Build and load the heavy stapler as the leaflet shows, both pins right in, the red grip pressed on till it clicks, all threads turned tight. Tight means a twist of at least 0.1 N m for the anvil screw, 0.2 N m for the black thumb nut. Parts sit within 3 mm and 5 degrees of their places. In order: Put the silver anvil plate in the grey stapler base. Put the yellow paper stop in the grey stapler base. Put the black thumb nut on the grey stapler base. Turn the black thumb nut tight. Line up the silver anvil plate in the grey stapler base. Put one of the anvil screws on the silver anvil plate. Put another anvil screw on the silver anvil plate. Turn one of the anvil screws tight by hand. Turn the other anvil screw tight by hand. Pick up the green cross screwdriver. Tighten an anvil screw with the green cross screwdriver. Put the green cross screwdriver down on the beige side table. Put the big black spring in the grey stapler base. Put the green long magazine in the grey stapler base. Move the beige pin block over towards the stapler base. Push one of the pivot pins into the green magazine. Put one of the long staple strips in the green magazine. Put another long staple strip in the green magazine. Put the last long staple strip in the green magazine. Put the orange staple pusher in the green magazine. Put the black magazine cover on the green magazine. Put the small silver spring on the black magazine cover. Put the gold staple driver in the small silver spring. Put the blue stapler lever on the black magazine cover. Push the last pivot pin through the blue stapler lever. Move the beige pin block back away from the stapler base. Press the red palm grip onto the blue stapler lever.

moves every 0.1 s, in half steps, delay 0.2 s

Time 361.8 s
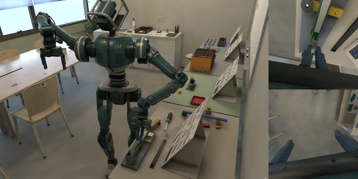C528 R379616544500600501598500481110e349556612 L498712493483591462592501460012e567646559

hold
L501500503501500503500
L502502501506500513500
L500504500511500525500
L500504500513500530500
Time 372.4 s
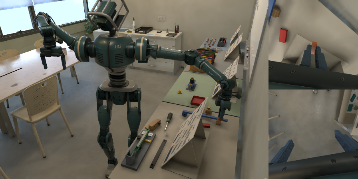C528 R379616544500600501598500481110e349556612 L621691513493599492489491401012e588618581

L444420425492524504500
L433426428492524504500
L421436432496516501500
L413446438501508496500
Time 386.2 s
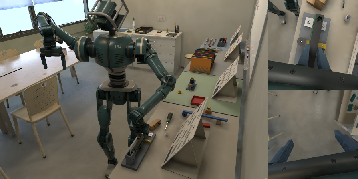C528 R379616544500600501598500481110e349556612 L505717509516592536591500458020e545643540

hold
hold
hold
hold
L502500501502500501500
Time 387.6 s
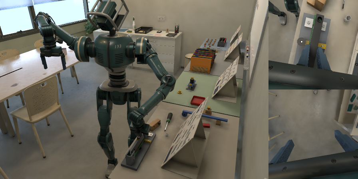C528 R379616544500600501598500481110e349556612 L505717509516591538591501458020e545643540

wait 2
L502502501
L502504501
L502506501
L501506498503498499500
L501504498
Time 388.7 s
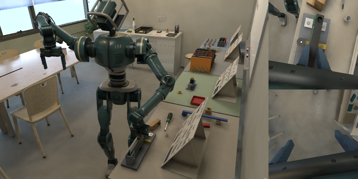C528 R379616544500600501598500481110e349556612 L505718509517590539591501458020e544643540

hold
hold
hold
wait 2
L500506500
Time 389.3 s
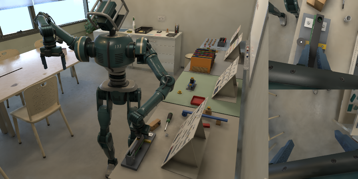C528 R379616544500600501598500481110e349556612 L505718509517591539591501458020e544644540

hold
L502506501
hold
L504506501
L504506499
L503508497
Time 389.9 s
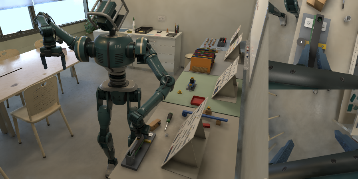C528 R379616544500600501598500481110e349556612 L505718509517591539591501458020e544643540

hold
hold
L501506496
L499506496
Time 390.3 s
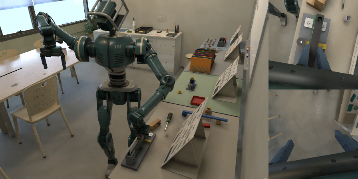C528 R379616545500600501598500481110e349556612 L505718509516591539591502458020e544644540

L499506497
L498506499
L497506501
L497506503
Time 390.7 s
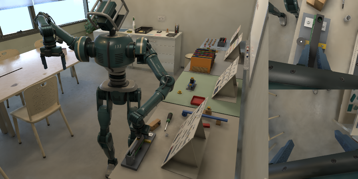C528 R379616544500600501598500481110e349556612 L505718509517591539591501458020e544644540

L496506505
L498506506
L499506508
hold
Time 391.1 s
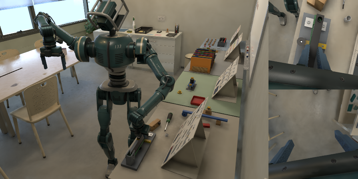C528 R379616544500600501598500481110e349556612 L505718509517591539591500458020e544644540

L502506507
L504508506
L507508504
hold
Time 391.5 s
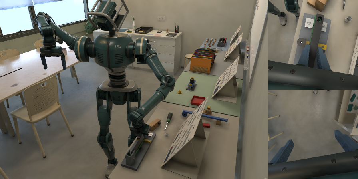C528 R379616544500600501598500481110e349556612 L505718509516591538591501459020e545643540

L508506502
L510508501
L510508501
L511508499
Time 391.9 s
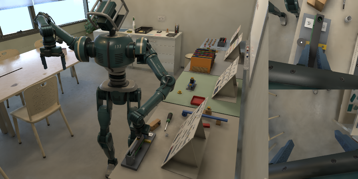C528 R379616544500600501598500481110e349556612 L505718509516591539591502458020e545643540

L509508499
L508508496
L506508496499498497500
L504506495
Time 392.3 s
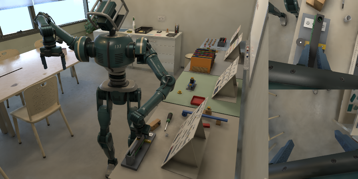C528 R379616545500600501598500481110e349556612 L505718509516591539591502458020e545643540

L500506494
L498506493
L497506495
L495506496
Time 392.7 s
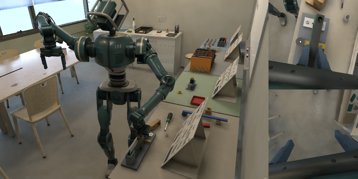C528 R379616545500600501598500481110e349556612 L505718508517591539590501457020e544643540

L492506498
L492506499
L491506501
L489504501
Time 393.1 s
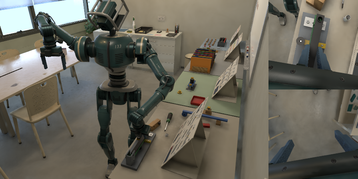C528 R380616545500600501598500481110e349556612 L505718508517591539591501458020e543643540

L489504503
L492506504
L494506504
hold
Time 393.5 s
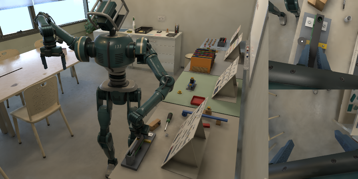C528 R380616544500600501598500481110e349556612 L504718509517591539591500459020e543644540

L498504506
L499506508
L501506509
L504506508
L506506506
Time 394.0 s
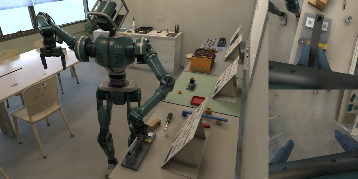C528 R379616544500600501598500481110e349556612 L504718509517591538591500459020e544644540

L506506506
L508508507
L511508506
L513508506
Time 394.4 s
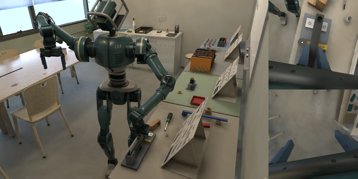C528 R379616544500600501598500481110e349556612 L504718509516591538591501459020e545643540

L515508505
L515508505
L515508507
L513508506501500496500
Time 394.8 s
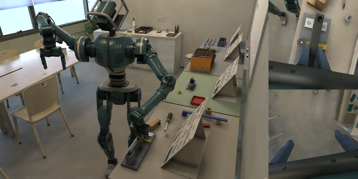C528 R379616544500600501598500481110e349556612 L505718509516591538591502458020e546643540

L510508503501502496500
L508508502503504497500
L504508501503506497500
L501508503
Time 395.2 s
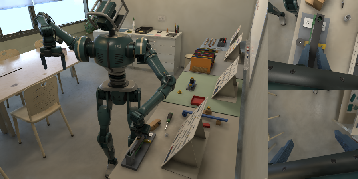C528 R379616544500600501598500481110e349556612 L505718509516591537590501457020e546643540

L499508502501504498500
L499508502500502500500
L497508501500498500500
L499506502
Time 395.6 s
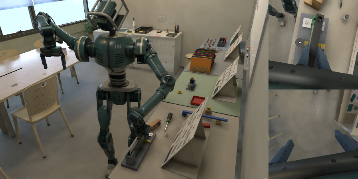C528 R379616544500600501598500481110e349556612 L506718509518591537589501455020e545643540

L500506500500498500500
L501506498
L501506496
L500506494
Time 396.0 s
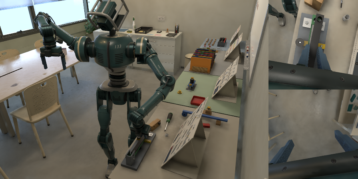C528 R379616544500600501598500481110e349556612 L506718509518591538590501456020e545643540

L500506494
L500506494
hold
L499506496500498500500
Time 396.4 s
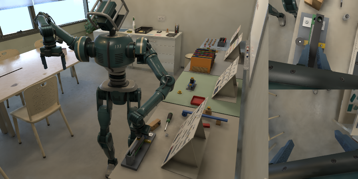C528 R379616545500600501598500481110e349556612 L505718508518591538590501455020e544643540

L497506495
hold
L496504494
L492504493
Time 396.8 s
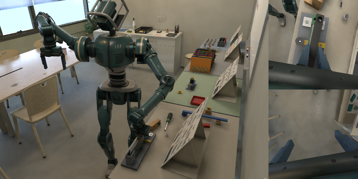C528 R379616545500600501598500481110e349556612 L505718508518591538590501456020e543643540

hold
L489504494
L501502498500500500500
L501502498
hold
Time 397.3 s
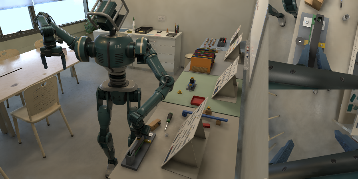C528 R380616545500600501598500481110e349556612 L505718508518590539590501456020e543643539

hold
hold
L500500500
hold
hold
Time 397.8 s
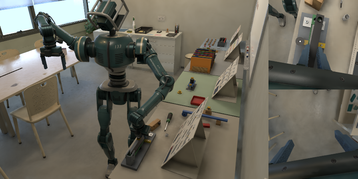C528 R379616544500600501598500481110e349556612 L505718508518590539590501456020e543643539

hold
L500500500500500500511
hold
hold
hold
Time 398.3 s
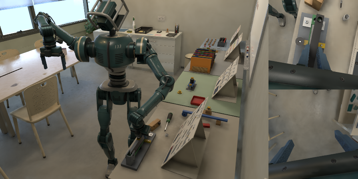C528 R379616544500600501598500481110e349556612 L505718508518590539590501456020e543643539

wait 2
L496502501500498500500
L491504501500494500500
L493508502
L496510501500498500500
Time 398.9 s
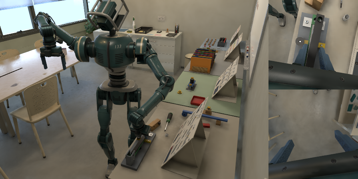C528 R379616544500600501598500481110e349556612 L505718508518590539590501456031e543643539

L497512501500498500500
L499512502
L500508500
L500504500
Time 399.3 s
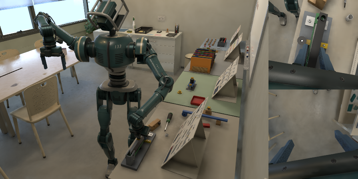C528 R379616544500600501598500481110e349556612 L504720508517590540591501459031e542644539

hold
L500500500500500500486
hold
hold
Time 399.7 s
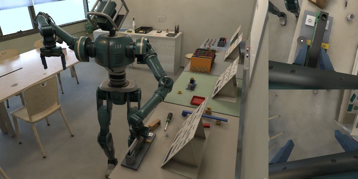C528 R379616544500600501598500481110e349556612 L504721508517590540591501459031e542645539

hold
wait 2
L500500500500500500512
hold
hold
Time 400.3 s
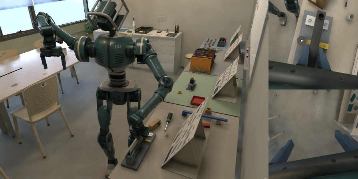C528 R379616544500600501598500481110e349556612 L504721508517590540591501459021e542645539

hold
hold
hold
L500472506500500500505
L504448514496496499500
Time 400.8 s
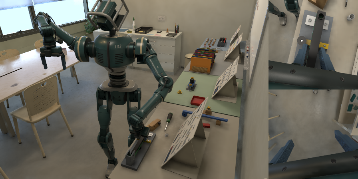C528 R379616544500600501598500481110e349556612 L504721508517590540591501459033e542645539

L520452534480476498500
L540468551465456497500
L576484544462448500500
L607494526468450502500
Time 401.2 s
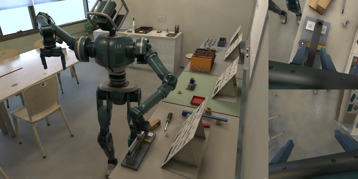C528 R379616544500600501598500481110e349556612 L506713512515593535594497466038e551641542

L621502516472454503500
L620508514473458506500
L602526529477466507500
L578546544484472505500
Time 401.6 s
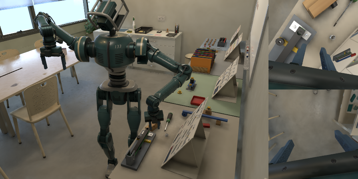C528 R379616544500600501598500481110e349556612 L527711519506599513600494505038e576632561

L545554538491482503500
L517552520
L502534507500498500500
hold
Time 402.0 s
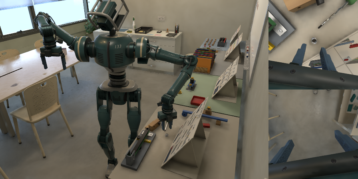C528 R379616544500600501598500481110e349556612 L544719526500600500597500526038e585625576

hold
hold
L500500500
hold
L500506500
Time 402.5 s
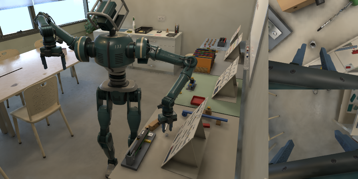C528 R379616544500600501598500481110e349556612 L544723527500600500596500527038e585626575

L501520498
L499528496
L499528496
L501524498
L500522500
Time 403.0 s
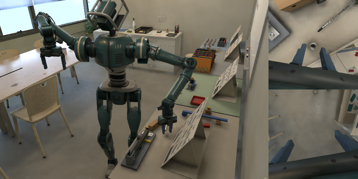C528 R379616544500600501598500481110e349556612 L544726527500600500596500527038e584629574

L499518502
hold
hold
L501500498498500499473
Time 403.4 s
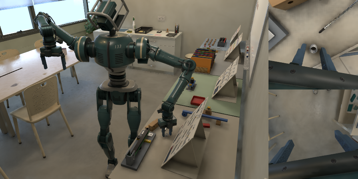C528 R379616544500600501598500481110e349556612 L544732527500600500596500527038e582631573

hold
hold
hold
hold
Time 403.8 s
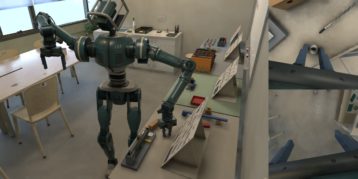C528 R379616544500600501598500481110e349556612 L544732526500600500596500527024e582631573

hold
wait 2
L494478500
L481458500500498500500
L451446501500492500500
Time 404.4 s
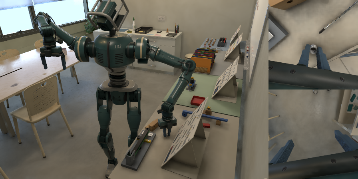C528 R379616544500600501598500481110e349556612 L544732526500600500596500527019e582631573

L426442501500488500500
L414440499500486500500
L410440500500486500500
L413444501500488500500
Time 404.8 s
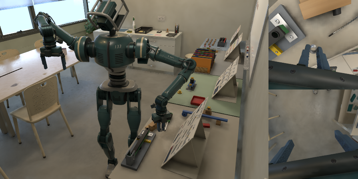C528 R379616544500600501598500481110e349556612 L532719527501600499594500533019e583630572

L422452500499488502500
L448484500501492503500
L475514500502496501500
L491518501
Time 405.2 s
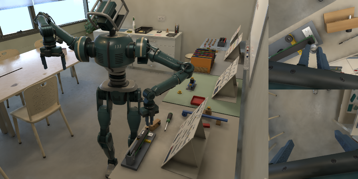C528 R379616544500600501598500481110e349556612 L514708526500600499591501542019e578633565

L497508501e497498495
L500502500
hold
hold
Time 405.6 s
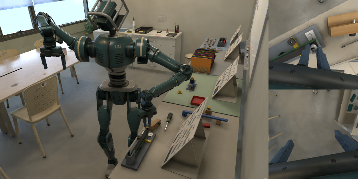C528 R379616544500600501598500481110e349556612 L512711527500600500590500543019e575636563

L501504498
L501508496
L501510496499500502500
L503512497
L503512497
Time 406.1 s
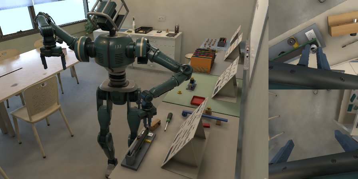C528 R379616544500600501598500481110e349556612 L512712526500600500590500543019e575636562

L501510498
L500508500
L500508500
L500508500
